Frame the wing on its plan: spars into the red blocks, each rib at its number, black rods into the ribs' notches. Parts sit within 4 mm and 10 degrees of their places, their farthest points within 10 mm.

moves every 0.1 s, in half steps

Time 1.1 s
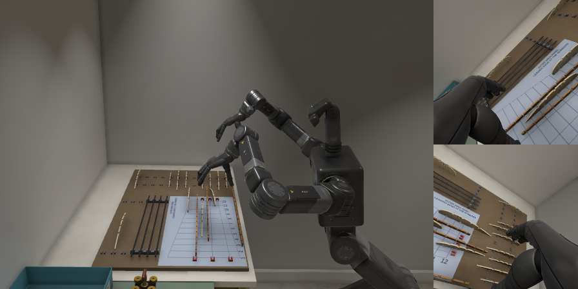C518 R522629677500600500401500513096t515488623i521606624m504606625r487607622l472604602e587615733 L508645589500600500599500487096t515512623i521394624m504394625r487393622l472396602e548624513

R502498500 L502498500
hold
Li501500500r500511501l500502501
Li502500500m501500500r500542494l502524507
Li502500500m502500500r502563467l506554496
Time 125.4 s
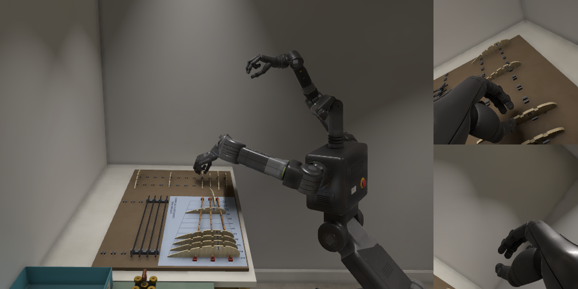C518 R543554697430571487431429486014t515532625i523562625m507561625r490540566l478540559e634594741 L488685714492597522600507507014t515468624i524439626m506438625r490460566l478461560e524626627

L502504496
L502518494
L502530494
L502534496
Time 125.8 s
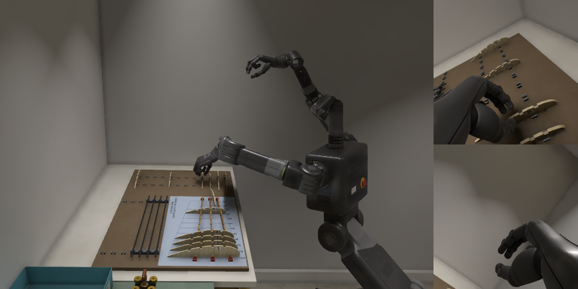C518 R543554697430571487431429487014t515532625i523562625m507561625r490540566l478540559e634594741 L488688714492597523600507507014t515468624i524439626m506438625r490460566l478461560e523627627

L502526498
L500514498
hold
L502498498
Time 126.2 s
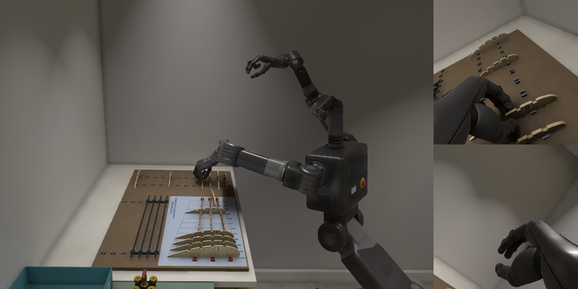C518 R543554697430571487431429487014t515532625i523562625m507561625r490540566l478540559e634594741 L488692714492597523600507507014t515468624i524439626m506438625r490460566l478461560e523629627

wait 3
L502498498
hold
L502498496
hold
hold
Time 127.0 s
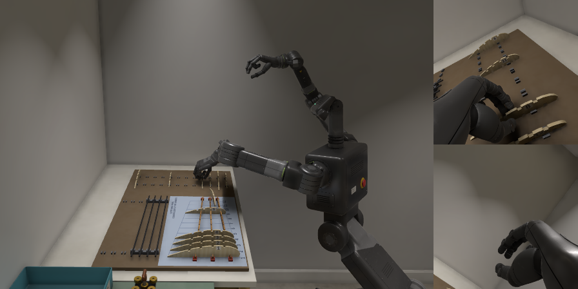C518 R543554697430571487431429487014t515532625i523562625m507561625r490540566l478540559e634594741 L489692713492597523600507507014t515468624i524439626m506438625r490460566l478461560e523629627

hold
Lt500498500i500503500m500503500
Lt500496500i500505500m500505500
Li500506500m500505500
Lt500496501i500506500m500506500
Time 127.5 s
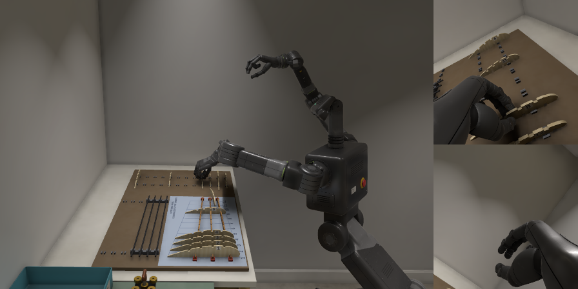C518 R543554697430571487431429487014t515532625i523562625m507561625r490540566l478540559e634594741 L488692713492597523600507507006t515464624i524443626m506443626r490460566l478461560e523629627

Lt500497501i500506500m500505500
Lt500496500m500505500
Lt500495498i499503499m500502499
Lt501488495i498505497m500504497r500499498l501500498
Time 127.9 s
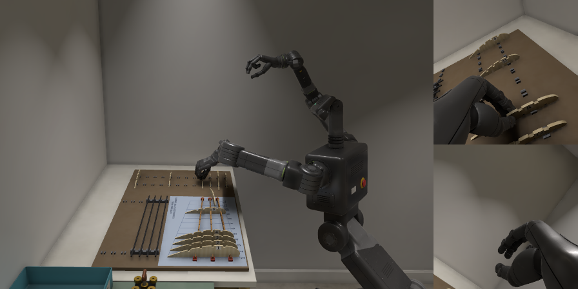C518 R543554697430571487431429487014t515532625i523562625m507561625r490540566l478540559e634594741 L489692713492597523600507507001t515463625i524447626m506447626r490460566l478461560e523629627

Lt502481492i498508496m499507495r500500497
Lt502481492i498509496m499508495r500500497l501500497
L502494500t502482493r500500497
L502486500r500500497l500500497
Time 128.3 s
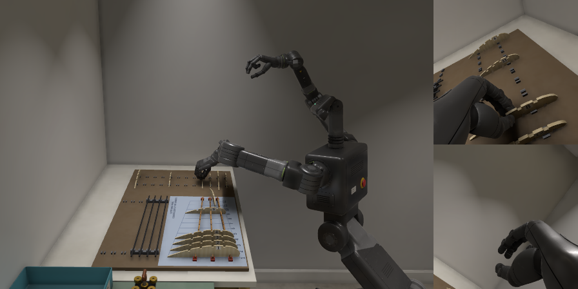C518 R543554697430571487431429487014t515532625i523562625m507561625r490540566l478540559e634594741 L489692713492597522600507507000t515461624i524447625m506447625r490460562l479461557e523629627

L502474500m500508496r500500497
L502460498r500500497l500500498e504476496
L502450498r500499497l500499498
L500450498
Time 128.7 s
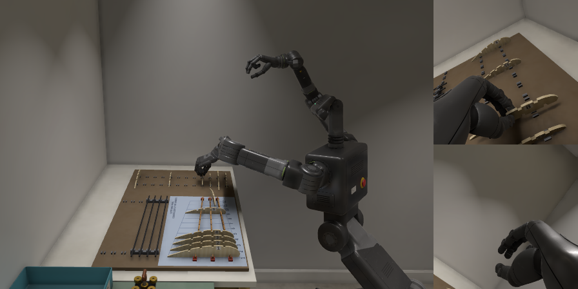C518 R543554697430571487431429486014t515532625i523562625m507561625r490540566l478540559e634594741 L489686713492597523600507507000t515461624i524447625m506447625r491460559l479460554e523626626

L502460498l500499498
L500476498r499499499l500499498
hold
hold
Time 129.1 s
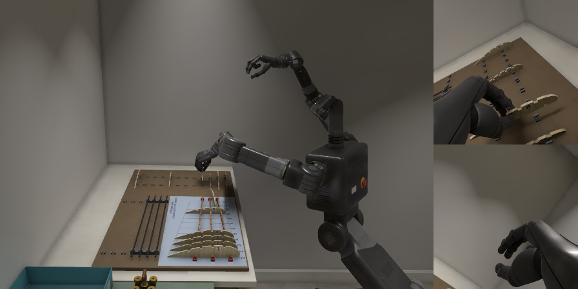C518 R543554697430571487431429487014t515532625i523562625m507561625r490540566l478540559e634594741 L488681713492597523600507507000t515461624i524447625m506447625r490459557l478459551e523624626

L502494482500508500500i497510496r500499499l500499499
L504488460500518500500
L503480428500530500500
L505476404500542500500e473488366
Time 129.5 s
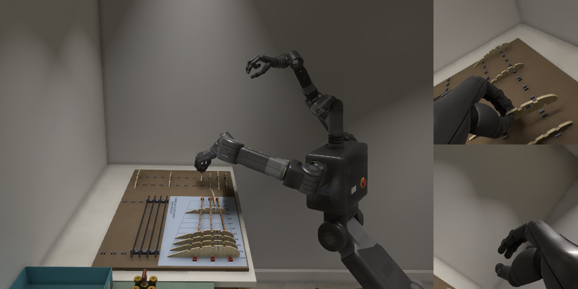C518 R543554697430571487431429487014t515532625i523562625m507561625r490540566l478540559e634594741 L489680709493597523600507500000t515461624i523447625m506447625r490458556l478458551e521622616

L505474384500550498500e480492336
L507472372500556498500e492502326
L507472366502560498500e508514320
L511478364500562500500e524526324
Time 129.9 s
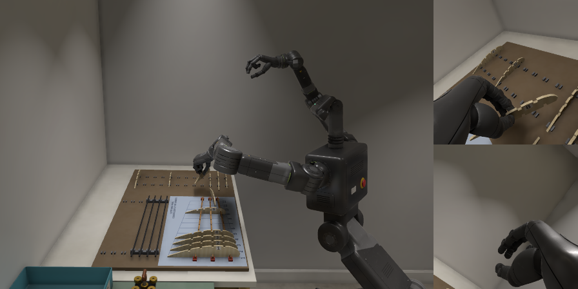C518 R543554697430571487431429486014t515532625i523562625m507561625r490540566l478540559e634594741 L490675687501597524594506468000t515461624i523447625m506447625r490458556l478458551e519622584

Re502496500 L511484366500562500500e538534340
L511492366500562500500e549544356
L511504366500564498500e551552372
L509508368500564498500e555550391
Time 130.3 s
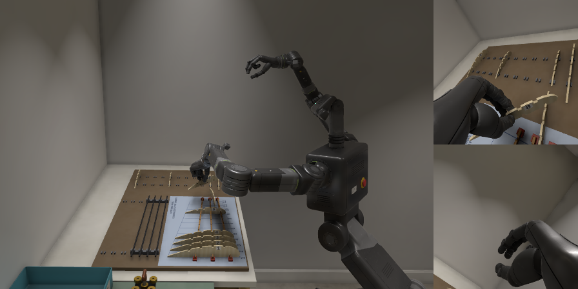C518 R543554697431571487431429486014t515532625i523562625m507561625r490540566l478540559e635594741 L492674658512597521571507430000t515461624i523447625m506447625r490458556l478458551e527630555

L513518368500564498500e553546411
L515524368500564498500e551538427
L517528372500564498500
L517528376500562498500
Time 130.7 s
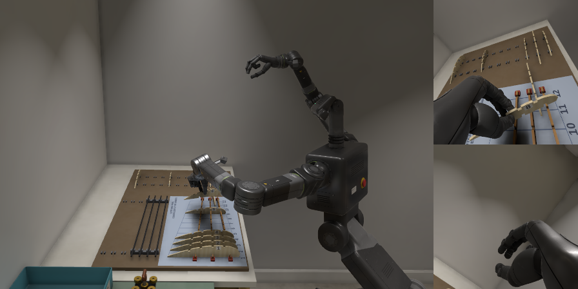C518 R543554697431571487431429486014t515532625i523562625m507561625r490540566l478540559e635594741 L494677636519597516542507409000t515461624i523447625m506447625r490458556l478458551e537638540

L515530394498552498500
L513528416498542498500
L510528448498526500500
L506526474498514500500
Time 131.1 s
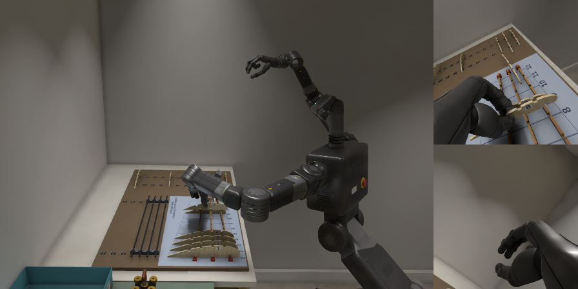C518 R543554697431571487431429486014t515532625i523562625m507561625r490540566l478540559e635594741 L497684616523597509510507401000t515461624i523447625m506447625r490458556l478458551e542640536

L504518492
hold
hold
hold
hold
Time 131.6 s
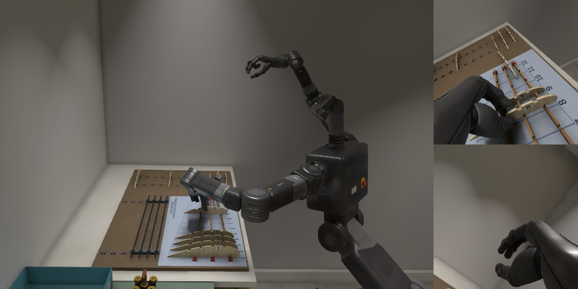C518 R543554697431571487431429487014t515532625i523562625m507561625r490540566l478540559e635594741 L497686615524597508508506400000t515461624i523447625m506447625r490458556l478458551e542641536

L502502500502502498500
L500506502
L500510502502502496500
L500508502502500496500
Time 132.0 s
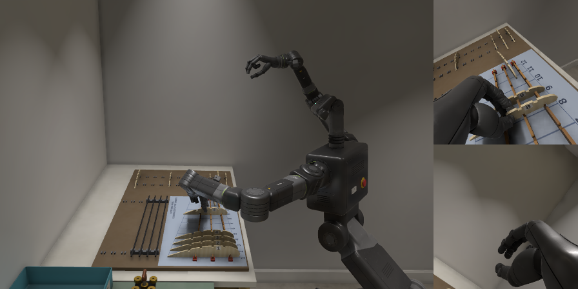C518 R543554697431571487431429486014t515532625i523562625m507561625r490540566l478540559e635594741 L497688615526596509507507400000t515461624i523447625m506447625r490458556l478458551e541640536

L502508500500500496500
L500508500500500496500
L500512500500500496500
L502512500500500496500
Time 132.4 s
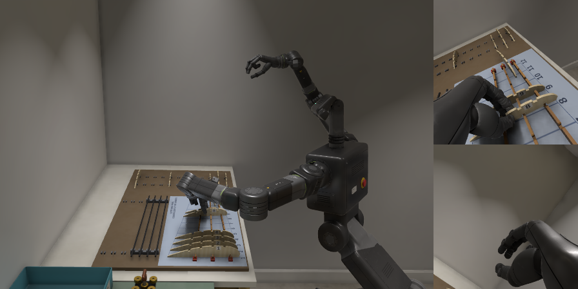C518 R543554697430571487431429486014t515532625i523562625m507561625r490540566l478540559e635594741 L496690616529595509507507401000t515461624i523447625m506447625r490458556l478458551e540640537

L504510500
L504512500
L506514500498500504500
L506516498498500506500
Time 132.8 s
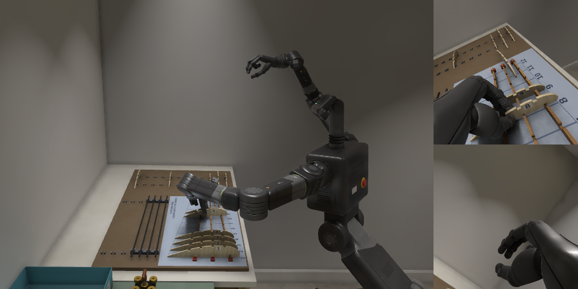C518 R543554697430571487431429486014t515532625i523562625m507561625r490540566l478540559e635594741 L496691616528596509507507401000t515461624i523447625m506447625r490458556l478458551e540640538

L506518498498500506500
L506518500500500504500t501484494r500499500
L506522500
L504518500500500502500
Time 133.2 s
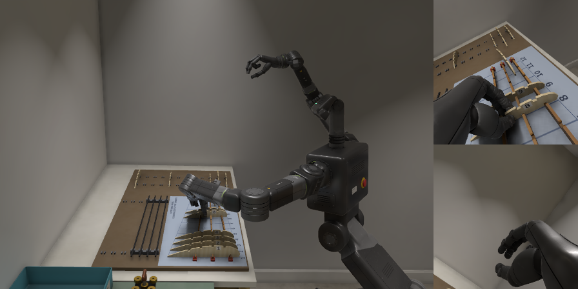C518 R543554697430571487431429486014t515532625i523562625m507561625r490540566l478540559e634594741 L497692616525596509507508401000t516461624i523447625m506447625r490457556l478458551e541641537

L504514500
L504506500
L504504500
hold
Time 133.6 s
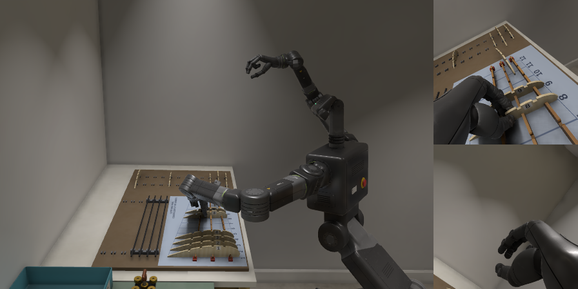C518 R543554697431571487431429486014t515532625i523562625m507561625r490540566l478540559e634594741 L497693616525596509507508401000t515461624i523447625m506447625r490457556l478458551e541641537

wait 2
Lt502474489i497514494m499511495l500500501
L504504498502500500500t504468483i496518491m498515492
L504504498504500500500t504467483
L506504498504500500500m497516491l501500500
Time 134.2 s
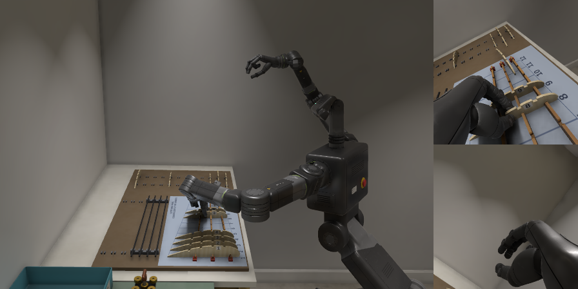C518 R543554697430571487431429486014t515532625i523562625m507561625r490540566l478540559e635594741 L497693616525596510507509401000t516460624i524447625m508447625r490457556l478458551e541641536

L506504498504500500500
L506506500504500502500
L506510500
L506512500500500504500
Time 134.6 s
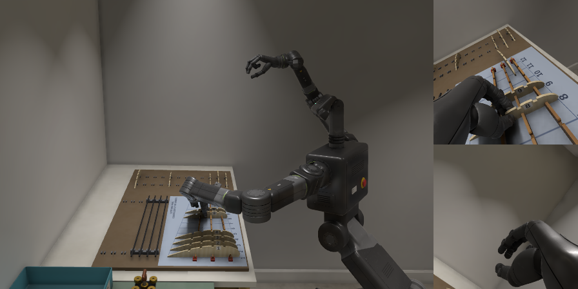C518 R543554697430571487431429486014t515532625i523562625m507561625r490540566l478540559e635594741 L497693615524596513507512401000t516460624i524448625m507448625r490457556l478458551e542641535

L506516500
L506518500
hold
L504512500
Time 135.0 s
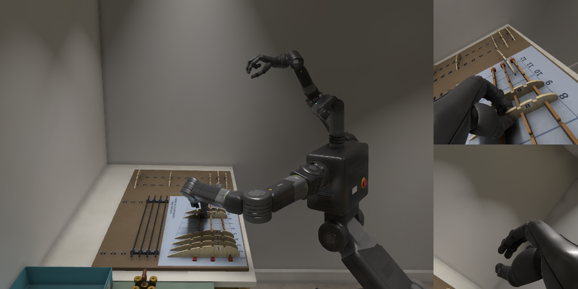C518 R543553697430571487431429486014t515532625i523562625m507561625r490540566l478540559e634594741 L497693615522597514507513401000t516460624i524448625m507448625r490457556l478458551e542641535

L504508500
hold
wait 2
Lt502479491i497511496m498510495
L504506500t500496499i500502499m500502499
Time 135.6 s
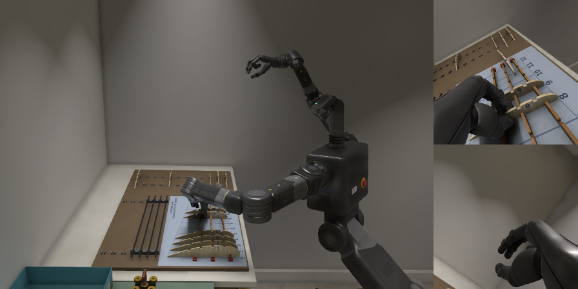C518 R543554697430571487431429486014t515532625i523562625m507561625r490540566l478540559e634594741 L497693615522597514507512401000t516460624i524448625m507447625r490457556l478458551e542641535

Lt500501500i500499500m500499500
L504504500t500501500i500499500m501499500
Lt500502500i500498500m500498500
L504496500t500502500i500498500m500498500
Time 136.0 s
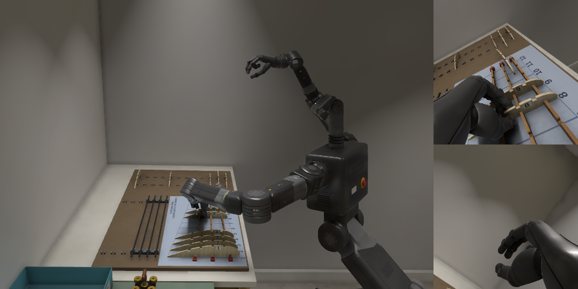C518 R543554697431571487431429486014t515532625i523562625m507561625r490540566l478540559e634594741 L497694615523596513507512401003t515463624i524445626m507445625r490457556l478458551e542641535

L504494500t500506500i500493500m500493500r500501502l500501502
L502492500t500505500r500503504
L502486500t500503500i500496500m499496500r500503504l501502505
L502476502500502502500r500501505l500501504
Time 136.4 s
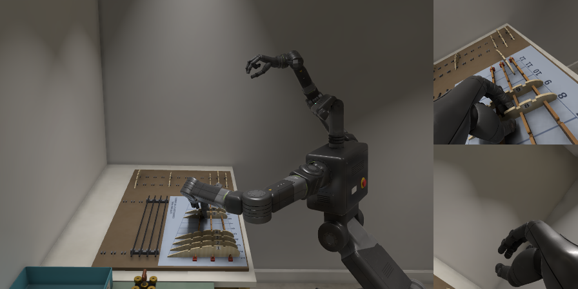C518 R543554697430571487431429486014t515532625i523562625m507561625r490540566l478540559e635594741 L497693615523597513507512401014t515468624i524439626m507439625r490459559l478459553e543641535

L504454512500510502500r500500504l500500503
L504436526500520500500r500499503l500500502
L506440550498540500500r500500502l500500502
L509456572498556500500r500500502e427468583
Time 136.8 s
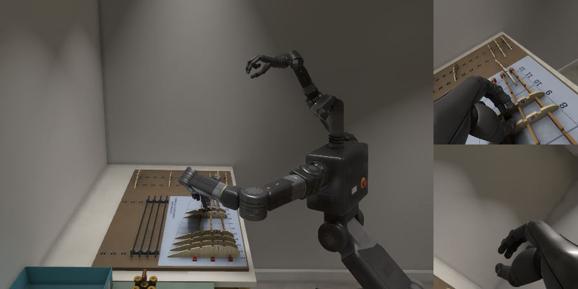C518 R543554697430571487431429486014t515532625i523562625m507561625r490540566l478540559e635594741 L498684619524597510495512401014t515468624i524439626m506439625r490459564l478460558e538640539

L513472588498568502500e419460607
L513478592498570502500r500500501l501501501
L515484590496572502500l501501501
L515490588496572502500
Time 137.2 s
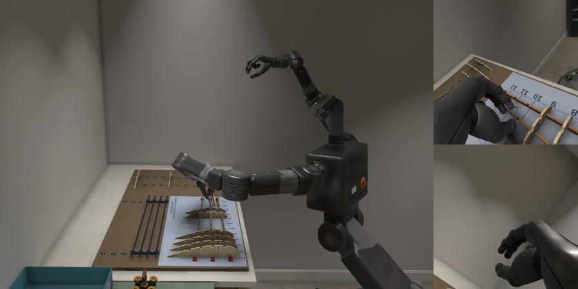C518 R543554697431571487431429487014t515532625i523562625m507561625r490540566l478540559e635594741 L499680636524597497451510413014t515468624i524439626m506439625r490460566l479461559e524633561

L515496588498572502500
L515502590498570502500e465492648
L515508590498570502500e477494656
L517512588498570502500e491500656
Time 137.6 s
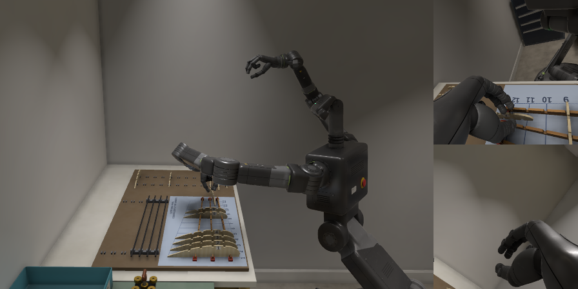C518 R543554697431571487431429486014t515532625i523562625m507561625r490540566l478540559e635594741 L501680652519597485417508444014t515468624i524439626m506439625r490460566l479461559e517631588

L517514582500566502500e503508648
L515516572500558502500
L510522550500542502500
L506528528498524502500
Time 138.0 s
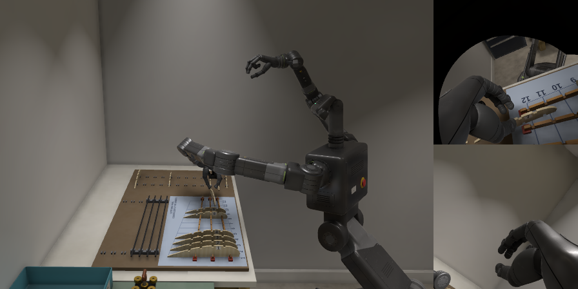C518 R543554697430571487431429487014t515532625i523562625m507561625r490540566l478540559e635594741 L503683665512597480403507477014t515468624i524439626m506439625r490460566l479461559e518633613

L504520510
L502508502500502502500
hold
hold
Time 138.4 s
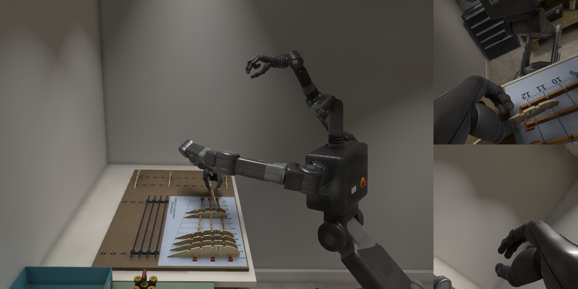C518 R543554697430571487431429486014t515532625i523562625m507561625r490540566l478540559e635594741 L504686667510597478402506483014t515468624i524439626m506439625r490460566l479461559e519635616

hold
L502508500
L500520498502498498500
L500526498
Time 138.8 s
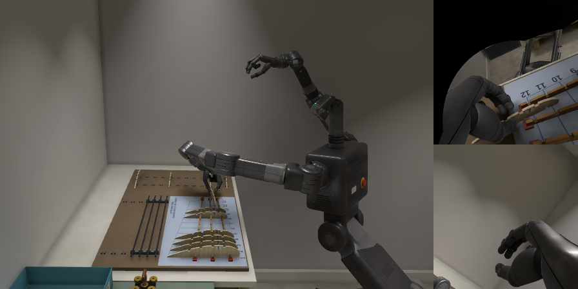C518 R543554697430571487431429486014t515532625i523562625m507561625r490540566l478540559e635594741 L503689667511597479402507483014t515468624i524439626m506439625r490460566l479461559e518636616

L500524498
L502514500
hold
hold
hold
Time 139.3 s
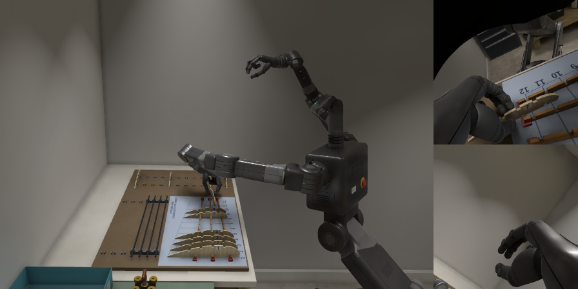C518 R543554697430571487431429487014t515532625i523562625m507561625r490540566l478540559e635594741 L503692667511597480402507483014t515468624i524439626m506439625r490460566l479461559e518638616

Lt500496500i500506500m500505500
hold
Lt500496500i500507499m500505500
Lt499496500i499507499m500505500
